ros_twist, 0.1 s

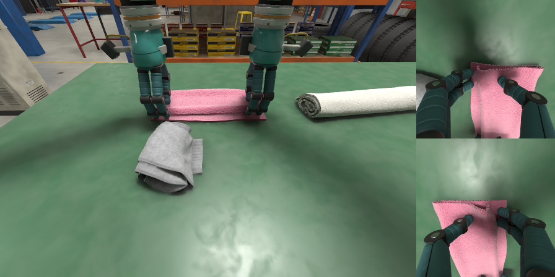R 524 -103 845, -2 2 -100, -100 0 2, 42, tips 0 -30 145, 12 29 147, -12 29 147. L 511 101 845, -2 -3 -100, 100 -3 -2, 42, tips 0 30 145, 12 -29 147, -12 -29 146. Base. Head 0 43. Camera 191 0 1038, 73 0 -68, 0 -100 0

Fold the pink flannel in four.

right_twist: {linear: {x: -0.018, y: -0.001, z: -0.002}, angular: {x: -0.01, y: 0.11, z: 0.00}}
right_gripper: {position: 0.040}
right_thumb: {thumb_x: 0.000, thumb_y: 0.000, thumb_z: 0.000}
right_index: {index_x: 0.000, index_y: 0.000, index_z: 0.000}
right_middle: {middle_x: 0.000, middle_y: 0.000, middle_z: 0.000}
left_twist: {linear: {x: -0.016, y: -0.004, z: -0.007}, angular: {x: 0.00, y: 0.06, z: 0.00}}
left_gripper: {position: 0.040}
left_thumb: {thumb_x: 0.000, thumb_y: 0.000, thumb_z: 0.000}
left_index: {index_x: 0.000, index_y: 0.000, index_z: 0.000}
left_middle: {middle_x: 0.000, middle_y: 0.000, middle_z: 0.000}
cmd_vel: {linear: {x: 0.000, y: 0.000}, angular: {z: 0.00}}
head: {pan: 0.00, tilt: 0.00}
